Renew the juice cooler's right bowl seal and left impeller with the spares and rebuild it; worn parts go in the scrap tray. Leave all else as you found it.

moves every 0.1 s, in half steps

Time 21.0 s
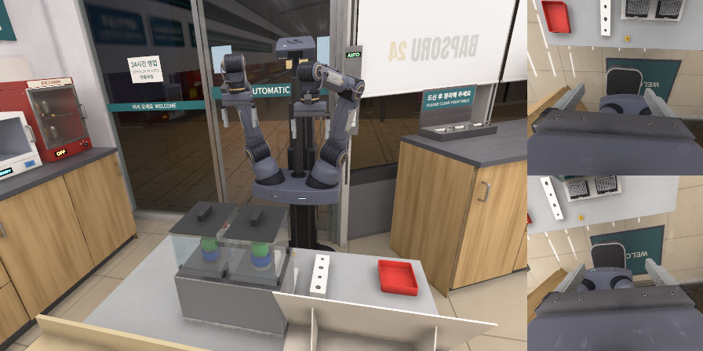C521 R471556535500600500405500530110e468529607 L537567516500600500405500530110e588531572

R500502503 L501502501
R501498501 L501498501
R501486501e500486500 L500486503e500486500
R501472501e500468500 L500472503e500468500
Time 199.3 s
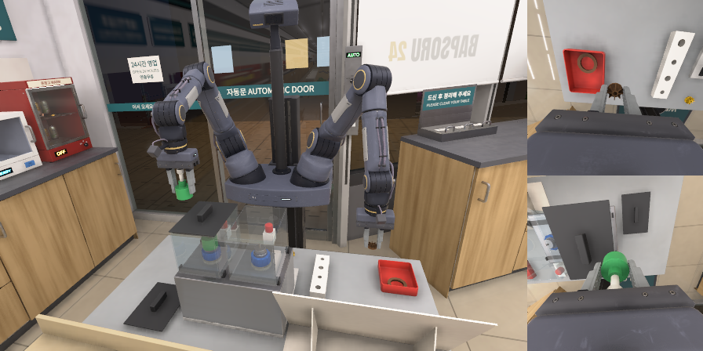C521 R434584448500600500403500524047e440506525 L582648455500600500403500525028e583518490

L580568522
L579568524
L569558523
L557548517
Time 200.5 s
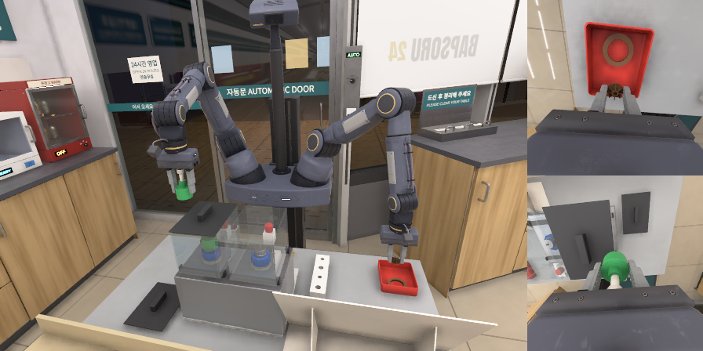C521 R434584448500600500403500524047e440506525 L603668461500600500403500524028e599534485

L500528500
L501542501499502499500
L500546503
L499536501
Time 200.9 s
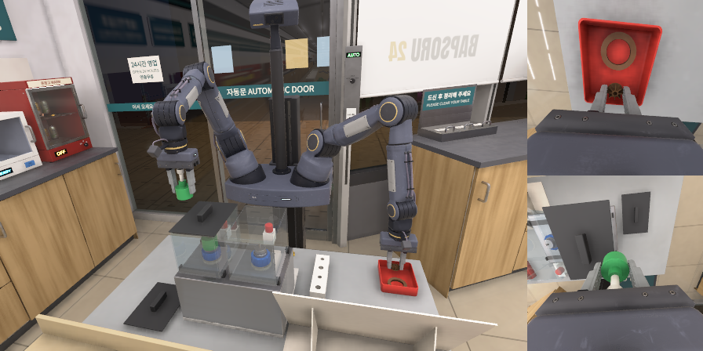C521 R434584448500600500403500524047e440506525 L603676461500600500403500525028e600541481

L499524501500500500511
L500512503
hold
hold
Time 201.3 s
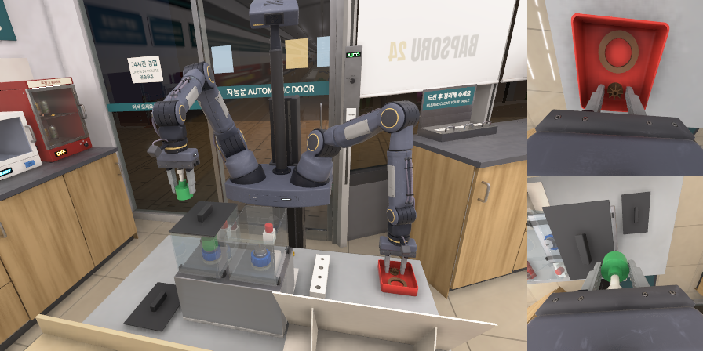C521 R434584448500600500403500524047e440506525 L603679461500600500403500525039e600544479

hold
hold
L500482500
L499464501
L497450503
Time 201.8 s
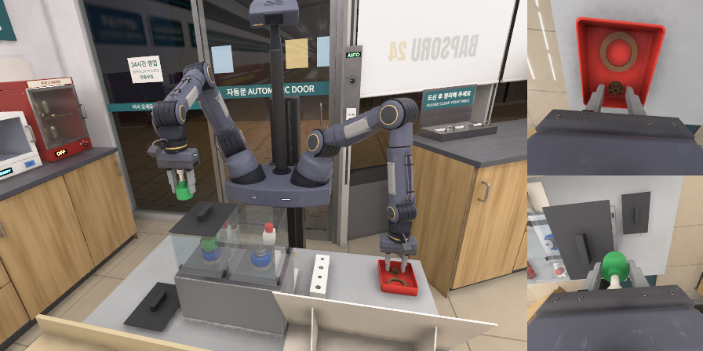C521 R434584448500600500403500524047e440506525 L603676461500600500403500525039e600540481

L493446505500502500505
L478458509500508500500
L458476519500516500500
L437492527500526500500
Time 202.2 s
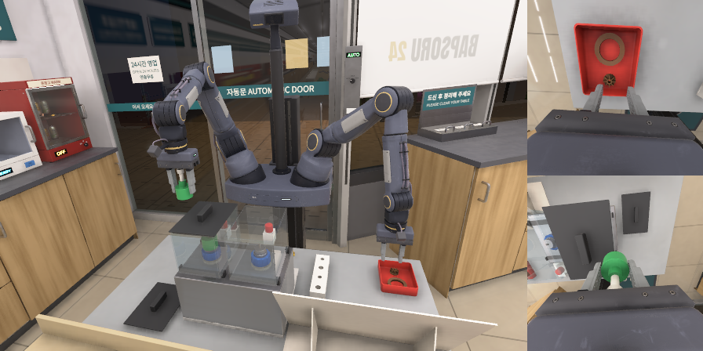C521 R434584448500600500403500524047e440506525 L598667462500600500405500530044e596532484

L419498534500534500500
L411502538500538500500
L408502538500538500500
L409500536500538500500
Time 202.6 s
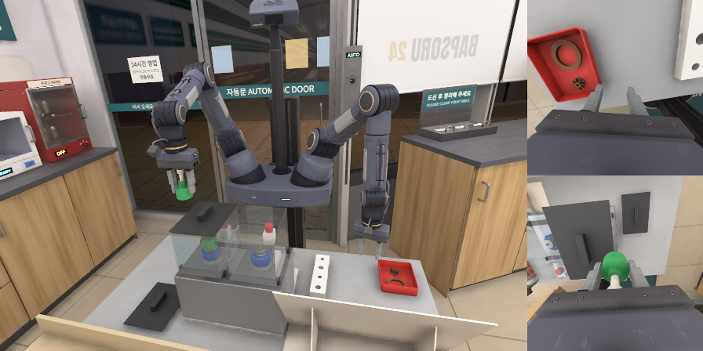C521 R434584448500600500403500524047e440506525 L580667469500600500416500554044e581530478

L408500538500538500500
L408500538500538500500
L408500538500538500500
L408500538500538500500
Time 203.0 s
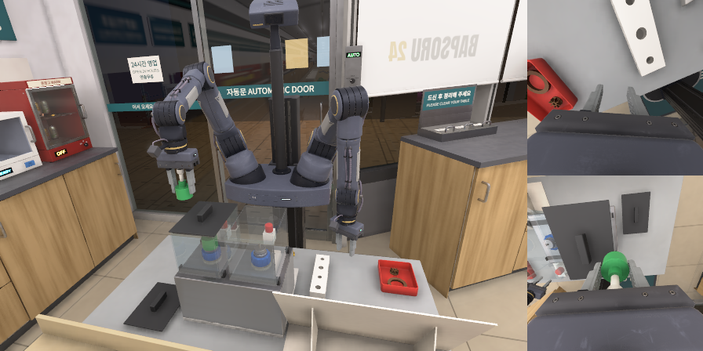C521 R434584448500600500403500524047e440506525 L561667477500600500435501576044e557530472

L411502538500538500500
L408502538500538500500
L408500538500538500500
L407500539501538501500
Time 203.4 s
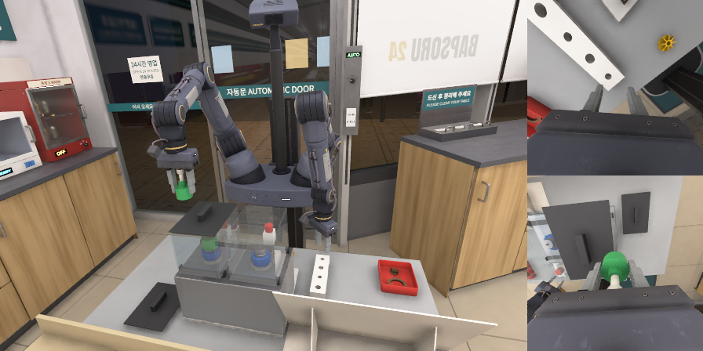C521 R434584448500600500403500524047e440506525 L541667484501600499459501591044e530531475

L411502538501536501500
L412502536500536500500
L414500535500536500500
L428500531500532500500
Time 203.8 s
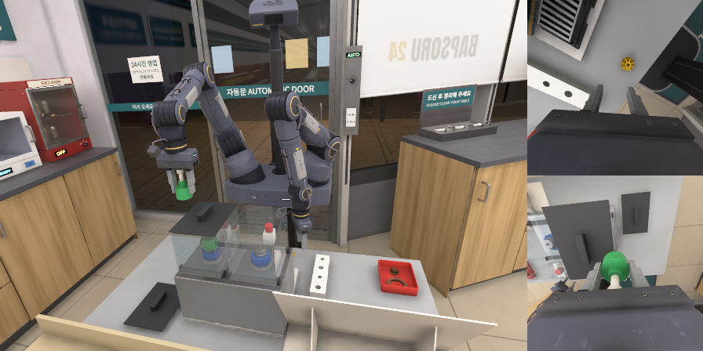C521 R433584448500600500403500524047e440506525 L522667491501600500484500599044e510531487

L444502525500524503500
L465506517500514503500
L482508508500508500500
L494506503500502500500
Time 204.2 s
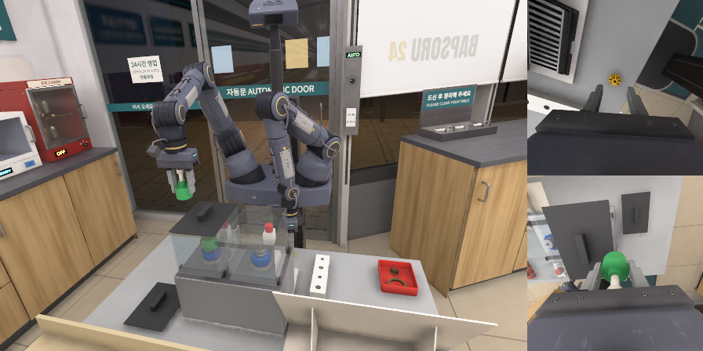C521 R433584448500600500403500524047e440506525 L514668495500600500497500600044e504531493

hold
hold
hold
hold
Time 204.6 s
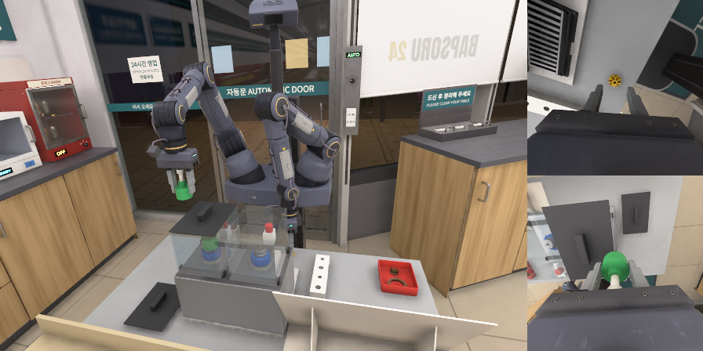C521 R434584448500600500403500524047e440506525 L514668495500600500496500600044e504532492

L503516503
L503532503
L503546500
L503552500
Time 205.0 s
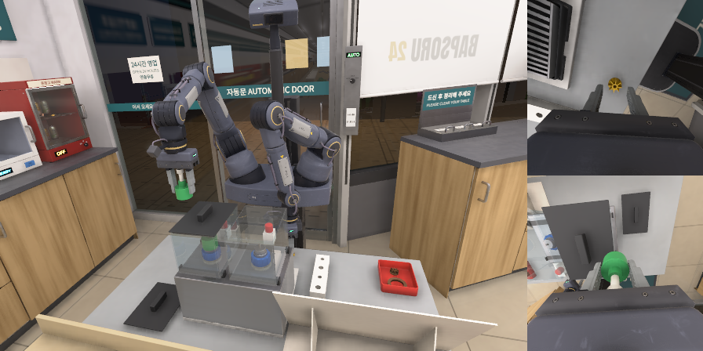C521 R433584448500600500403500524047e440506525 L514675495500600500496500600044e500538490

L503542503
L500528503
hold
hold
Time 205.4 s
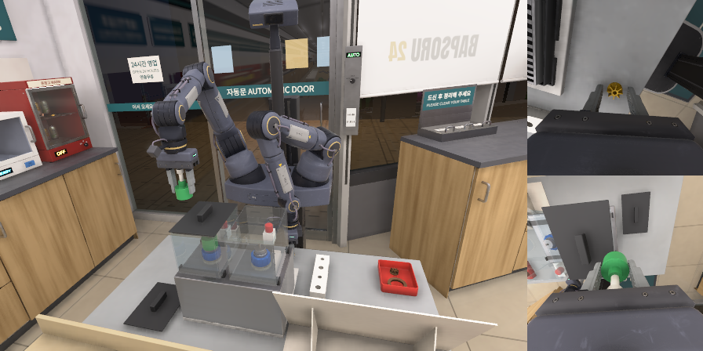C521 R433584448500600500403500524047e440506525 L514680495500600500496500600044e496546489

L501500501
L501502501500500500475
hold
hold
L502500504
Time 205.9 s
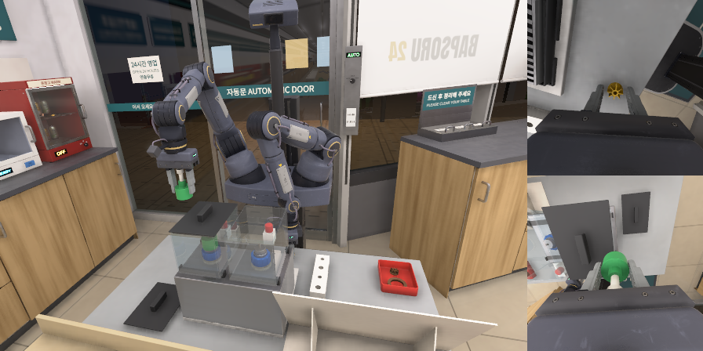C521 R433584448500600500403500524047e440506525 L514680494500600500496500600034e497546489

hold
hold
hold
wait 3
L500484500
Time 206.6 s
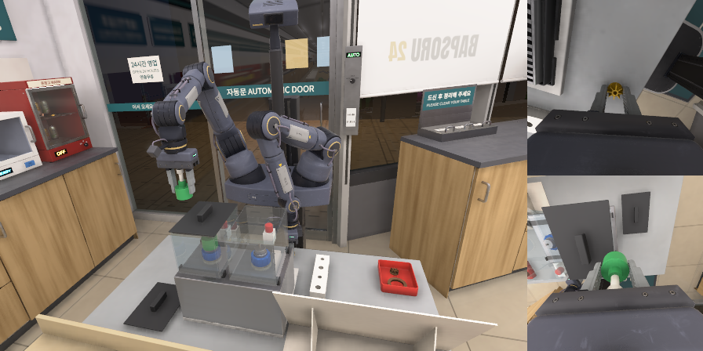C521 R433584448500600500403500524047e440506525 L514680495500600500496500600028e496546489

L499464499
L497438489500492500500
L491418478500486500500
L486406465500480500500
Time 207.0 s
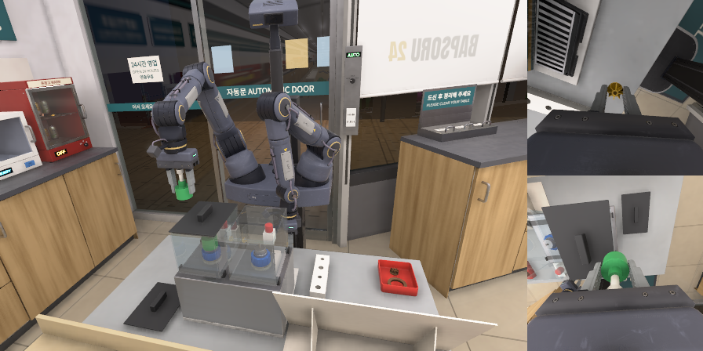C521 R433584448500600500403500524047e440506525 L512666491500600500490500599028e506531490

L484404461500476500500
L484404458500474500500
L483404457500474500500
L483406457500476500500
